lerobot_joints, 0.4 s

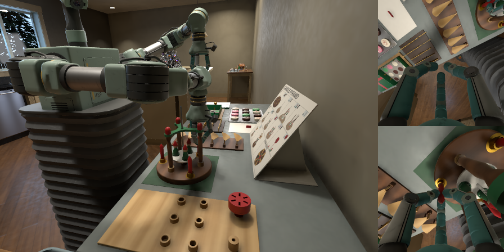R joints 88 9 -95 92 -122 100 33, 466 38 89, -2 3 -100, -94 -34 1, 8, tips 0 -12 145, 10 6 146, -10 6 146. L joints 126 55 -102 109 -108 123 -80, 423 297 322, 0 0 -100, -1 -100 0, 14, tips 0 15 147, 13 -8 147, -13 -8 147. Torso joints 386. Base. Camera 614 -660 401, -24 91 -33, 97 24 -4
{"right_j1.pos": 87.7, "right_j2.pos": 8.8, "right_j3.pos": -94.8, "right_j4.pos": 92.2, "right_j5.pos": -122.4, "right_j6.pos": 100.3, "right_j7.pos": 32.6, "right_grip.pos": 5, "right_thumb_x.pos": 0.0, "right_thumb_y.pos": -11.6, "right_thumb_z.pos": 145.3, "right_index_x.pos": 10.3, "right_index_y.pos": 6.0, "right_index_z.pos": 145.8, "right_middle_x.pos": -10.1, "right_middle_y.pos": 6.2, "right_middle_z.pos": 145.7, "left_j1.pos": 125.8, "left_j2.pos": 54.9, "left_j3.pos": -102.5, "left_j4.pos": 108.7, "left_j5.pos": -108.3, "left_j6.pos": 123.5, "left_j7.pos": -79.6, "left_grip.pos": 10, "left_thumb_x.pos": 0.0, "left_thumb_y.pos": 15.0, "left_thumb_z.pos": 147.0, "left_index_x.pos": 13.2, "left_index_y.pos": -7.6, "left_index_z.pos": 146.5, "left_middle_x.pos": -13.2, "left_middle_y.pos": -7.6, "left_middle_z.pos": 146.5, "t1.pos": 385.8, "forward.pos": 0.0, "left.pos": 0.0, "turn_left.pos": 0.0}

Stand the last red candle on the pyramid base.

{"right_j1.pos": 86.4, "right_j2.pos": 8.7, "right_j3.pos": -95.4, "right_j4.pos": 91.9, "right_j5.pos": -123.2, "right_j6.pos": 99.3, "right_j7.pos": 32.9, "right_grip.pos": 0, "right_thumb_x.pos": 0.0, "right_thumb_y.pos": 1.6, "right_thumb_z.pos": 138.2, "right_index_x.pos": -7.2, "right_index_y.pos": -4.4, "right_index_z.pos": 134.0, "right_middle_x.pos": 8.6, "right_middle_y.pos": -3.2, "right_middle_z.pos": 133.7, "left_j1.pos": 125.7, "left_j2.pos": 54.8, "left_j3.pos": -102.5, "left_j4.pos": 108.5, "left_j5.pos": -108.3, "left_j6.pos": 123.5, "left_j7.pos": -79.8, "left_grip.pos": 10, "left_thumb_x.pos": 0.0, "left_thumb_y.pos": 14.8, "left_thumb_z.pos": 146.9, "left_index_x.pos": 12.9, "left_index_y.pos": -7.7, "left_index_z.pos": 146.4, "left_middle_x.pos": -12.9, "left_middle_y.pos": -7.7, "left_middle_z.pos": 146.4, "t1.pos": 385.7, "forward.pos": -0.1, "left.pos": 0.0, "turn_left.pos": 0.0}
